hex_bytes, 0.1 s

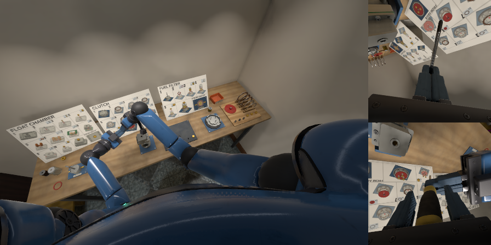R -335 618 371, -60 80 8, -48 -27 -84, 54. L -364 654 372, 40 28 87, -68 -55 49, 5. Base. Camera 914, 0 84 54, 100 0 0

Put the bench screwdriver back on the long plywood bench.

7FA8017EA8008008006BE800800800800800800FFF800800800
